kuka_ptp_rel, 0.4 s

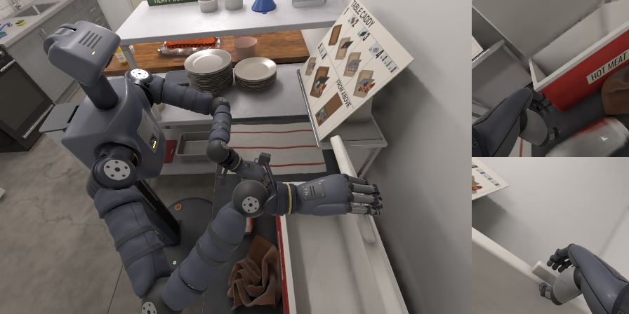R joints 48 61 -21 111 25 -55 43, 639 -395 417, 76 -11 -64, 63 -9 77, 37, tips 17 24 124, 21 76 125, 4 77 125, -12 77 122, -27 79 109. L joints 66 -6 -79 96 26 -95 81, 461 -182 141, 5 -11 -99, -98 17 -7, 30, tips 15 -25 124, 21 -70 125, 4 -70 125, -12 -70 122, -28 -72 109. Torso joints 760. Base. Camera 407 -580 848, 0 62 -78, 99 -11 -9

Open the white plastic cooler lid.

R: PTP_REL {A1 15.26, A2 -8.77, A3 -6.52, A4 -16.38, A5 5.72, A6 -1.82, A7 -11.73}
R: GRIP(51.0)
R: SET_thumb({thumb_x -1.5, thumb_y -4.4, thumb_z 0.8})
L: PTP_REL {A1 4.78, A2 -2.00, A3 -7.28, A4 0.55, A5 5.45, A6 -1.28, A7 8.36}
L: GRIP(50.9)
L: SET_thumb({thumb_x -0.1, thumb_y 7.5, thumb_z 0.1})
L: SET_index({index_x 0.1, index_y -7.9, index_z 0.1})
L: SET_middle({middle_x 0.0, middle_y -7.1, middle_z 0.1})
L: SET_ring({ring_x 0.0, ring_y -7.7, ring_z 0.1})
L: SET_little({little_x -0.1, little_y -7.8, little_z 0.2})
SET_base({forward 0.5, left 0.0, turn_left 0.08})
